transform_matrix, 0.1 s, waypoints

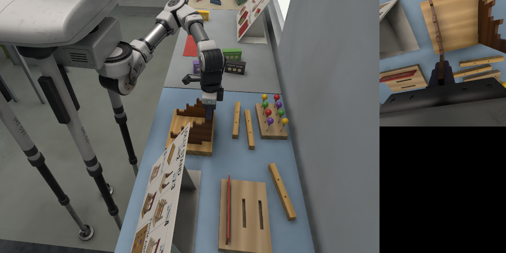R 571 -15 198, 1 0 -100, -5 100 0, 8. Base. Camera 633 -722 856, -13 69 -71, 98 18 -1
matrix: -0.998 -0.054 0.012 0.571 -0.054 0.999 -0.002 -0.015 -0.012 -0.002 -1.000 0.198; gripper: 0.008
base: 0.000 0.000 0.000

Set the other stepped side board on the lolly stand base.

matrix: -0.998 -0.059 0.009 0.571 -0.059 0.998 0.002 -0.014 -0.009 0.002 -1.000 0.195; gripper: 0.000
base: -0.001 0.000 0.000
